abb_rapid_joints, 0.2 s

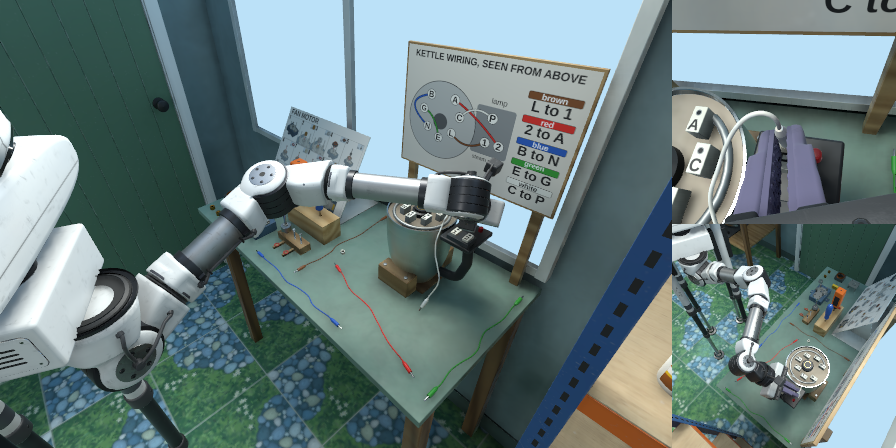R joints -39 109 93 75 120 84 97, 955 129 241, 53 55 -65, 71 -70 0, 7. Torso joints 566. Base. Camera 503 -428 726, 19 78 -60, 96 -27 -5
MoveAbsJ [-39.5,109.3,93.5,75.3,119.7,84.4,97.1], vmax, fine, tool0;
g_MoveTo 6.9;
Set_torso [566.1];
Set_base [0.0,0.0,0.0];

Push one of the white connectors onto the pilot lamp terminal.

MoveAbsJ [-39.6,108.7,94.0,75.6,120.0,84.0,96.6], vmax, fine, tool0;
g_MoveTo 0.0;
